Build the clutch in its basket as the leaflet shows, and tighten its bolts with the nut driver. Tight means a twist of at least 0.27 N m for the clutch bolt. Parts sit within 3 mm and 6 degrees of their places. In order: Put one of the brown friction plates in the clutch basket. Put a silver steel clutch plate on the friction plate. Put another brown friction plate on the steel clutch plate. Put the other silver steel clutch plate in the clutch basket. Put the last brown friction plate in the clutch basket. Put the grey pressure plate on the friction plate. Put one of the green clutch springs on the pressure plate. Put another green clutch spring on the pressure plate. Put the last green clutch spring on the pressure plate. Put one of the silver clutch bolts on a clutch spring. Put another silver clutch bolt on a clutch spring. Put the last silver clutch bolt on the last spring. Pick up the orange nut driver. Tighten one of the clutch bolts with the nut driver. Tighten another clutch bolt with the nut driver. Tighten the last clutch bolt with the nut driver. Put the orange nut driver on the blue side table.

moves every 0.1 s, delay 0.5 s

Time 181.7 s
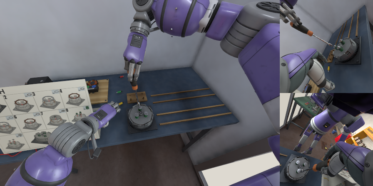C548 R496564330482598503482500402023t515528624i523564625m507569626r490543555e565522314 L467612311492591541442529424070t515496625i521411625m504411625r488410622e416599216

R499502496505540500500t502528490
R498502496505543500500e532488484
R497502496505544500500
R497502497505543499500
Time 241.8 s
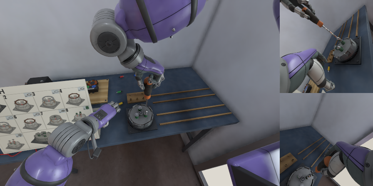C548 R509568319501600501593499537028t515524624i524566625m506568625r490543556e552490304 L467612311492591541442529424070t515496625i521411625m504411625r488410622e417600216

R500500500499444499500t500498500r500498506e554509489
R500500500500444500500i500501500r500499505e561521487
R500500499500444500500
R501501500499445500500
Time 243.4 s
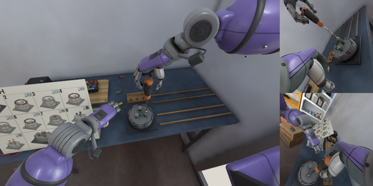C548 R509568320501600501400501505044t515518624i524576625m506576625r490540566e601514293 L467612311492591541442529424070t515496625i521411625m504411625r488410622e416600216

R500500499500444499500e455501523
R500501500500443499500e453499520
R499501501500445499500
R500501500500461499500
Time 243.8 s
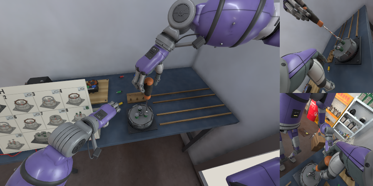C548 R509568320501600501424501435044t515518624i524576625m506576625r490540566e588518303 L467612311492591541442529424070t515496625i521411625m504411625r488410622e416600216

R500500500
hold
R501500500501500499500
Rt500502500i500498500m500498500
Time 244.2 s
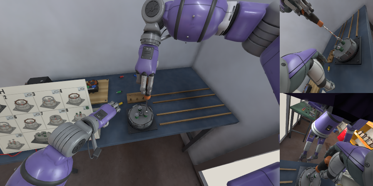C548 R509568320500600500493500400044t515518624i524576625m506576625r490540566e571519312 L467612311492591541442529424070t515496625i521411625m504411625r488410622e417600216

Rt500507500i500492500m500493500
R500499500500502500500t500505500i500495500m500495500
R500499500500503500500t501514497i499493498m500494498r500500499
R501500500500505500500t500502500i500497500m500497500r500501500
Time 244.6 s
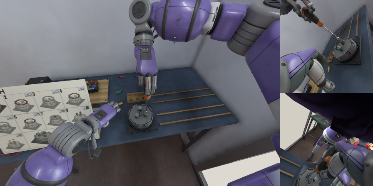C548 R509568320500600500508500400044t515518624i524576625m506576625r490540566e567519313 L467612311492591541442529424070t515496625i521411625m504411625r488410622e416600216

R500500500500508500500t500497500i500501500m500496500e506497498
R500500500500513500500t501505499i500498500m500499500
R500500500501528500500t502523493i499490497m500492496r500500498
R501500500501545500500t503533488i498484495m500487494r500500497e537499486
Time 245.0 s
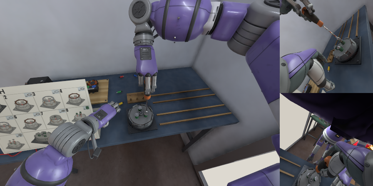C548 R509568320501600501506501400030t515525624i523570625m506570625r490540566e568519313 L467612311492591541442529424070t515496625i521411625m504411625r488410622e416600216

R501500500500556501500t503528490m500485495r500500497
R501499500500559501500t504531488i498483495m499484494r500500497e548497475
R500499500501560501500t505534485i498482494m499482492r500500497
R500500500501558501500r500500497e542493470
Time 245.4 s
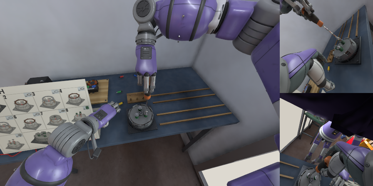C548 R509568319501600501484501401025t515528623i524569625m506567624r490541565e573518311 L467612311492591541442529424070t515496625i521411625m504411625r488410622e417600216

R500500500501554502500t505531487i498485495m500484493r500500497
R500499500501551502500t505528489i498486496m500486494e526487475
R500499500501548501500t504524492i498488497m499488496r500501497
R499499499500545501500t504521493i498490497m499490496
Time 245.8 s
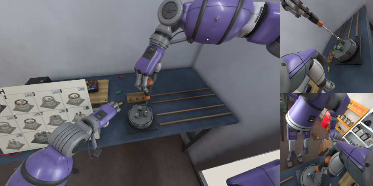C548 R509568320502600501417502444023t514529623i524567625m506567624r490541561e590518302 L467612311492591541442529424070t515496625i521411625m504411625r488410622e416600216

R499500499500544501500t503518494i498491497m499490496
R500500500500544501500t503516495i498492498m500491497r500501499e497495501
R500500500501546500500t503515496m500492497e491499510
R499500501501549501500t503520493i498490497m500490496
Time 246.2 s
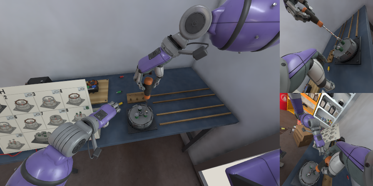C548 R509568320502600501401502513023t515529623i525567625m507567624r490541558e601513292 L467612311492591541442529424070t515496625i521411625m504411625r488410622e416600216

R499500501501553501500t503524491i498488496m499488495
R499499501501557501500t504527490i498486496m499487495
R499499501501559500500t504530488i498484495m500485493e440475527
R499499501500560500500t504531487m500484493e436475522
